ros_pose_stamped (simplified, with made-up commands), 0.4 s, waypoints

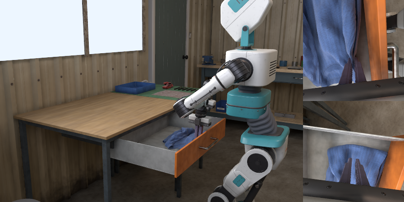R 402 -215 730, 20 0 -98, -98 0 -20, 12. L 330 -5 663, 7 0 -100, -100 0 -7, 8. Base. Camera -344 1608 1303, 52 -83 -22, -85 -53 0
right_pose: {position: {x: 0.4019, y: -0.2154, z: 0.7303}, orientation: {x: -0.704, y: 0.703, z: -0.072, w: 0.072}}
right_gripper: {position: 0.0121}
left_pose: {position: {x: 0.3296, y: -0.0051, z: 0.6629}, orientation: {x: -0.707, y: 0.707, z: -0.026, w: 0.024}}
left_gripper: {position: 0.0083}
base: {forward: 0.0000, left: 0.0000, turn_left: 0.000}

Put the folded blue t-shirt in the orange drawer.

right_pose: {position: {x: 0.5038, y: -0.2019, z: 0.7130}, orientation: {x: -0.694, y: 0.692, z: -0.140, w: 0.142}}
right_gripper: {position: 0.0101}
left_pose: {position: {x: 0.3294, y: -0.0049, z: 0.6618}, orientation: {x: -0.707, y: 0.707, z: -0.024, w: 0.023}}
left_gripper: {position: 0.0043}
base: {forward: -0.0002, left: 0.0000, turn_left: 0.000}
